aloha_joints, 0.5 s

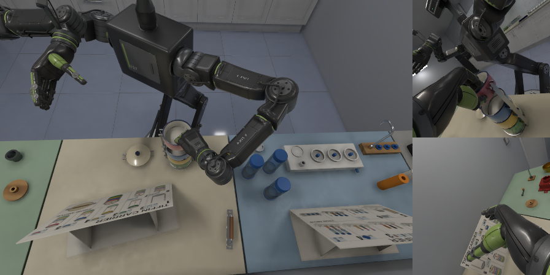R joints 108 32 -66 134 -128 88 -13, 410 23 1333, 44 87 -23, 85 -49 -18, 96, tips 15 -12 123, 21 106 124, 4 106 125, -13 107 122, -28 104 102. L joints -8 105 -6 108 -17 91 69, 252 312 1084, -20 -41 -89, 41 79 -46, 3, tips 15 -35 124, 21 -57 125, 4 -49 125, -13 -49 122, -28 -60 109. Torso joints 462. Base. Camera 557 499 1764, -45 -18 -87, -48 87 7
[-0.139, 1.828, -0.102, 1.880, -0.303, 1.595, 1.205, 0.03, 0.015, -0.035, 0.124, 0.021, -0.057, 0.125, 0.004, -0.049, 0.125, -0.013, -0.049, 0.122, -0.028, -0.060, 0.109, 1.882, 0.566, -1.161, 2.338, -2.228, 1.528, -0.220, 1.00, 0.015, -0.012, 0.123, 0.021, 0.106, 0.124, 0.004, 0.106, 0.125, -0.013, 0.107, 0.122, -0.028, 0.104, 0.102, 0.462, 0.000, 0.000, 0.000]

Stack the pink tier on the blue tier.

[-0.177, 1.826, -0.078, 1.875, -0.306, 1.592, 1.205, 0.00, 0.012, -0.045, 0.121, 0.021, -0.052, 0.124, 0.004, -0.048, 0.124, -0.012, -0.047, 0.121, -0.027, -0.058, 0.109, 1.882, 0.566, -1.161, 2.338, -2.228, 1.528, -0.220, 1.00, 0.015, -0.012, 0.123, 0.021, 0.106, 0.124, 0.004, 0.106, 0.125, -0.013, 0.107, 0.122, -0.028, 0.104, 0.102, 0.462, 0.000, 0.000, 0.000]
